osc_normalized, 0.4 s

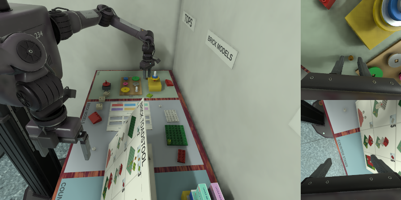R 331 -213 227, 0 0 -100, 99 13 0, 110. L 380 638 24, 0 0 -100, -48 -88 0, 37. Base. Camera 603 -465 642, -14 79 -59, 98 20 4

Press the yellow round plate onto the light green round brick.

[0.000, 0.000, 0.000, 0.000, 0.000, 0.000, -1.00, 0.000, -0.002, -0.059, 0.000, 0.000, 0.000, 0.45, 0.000, 0.000, 0.000]
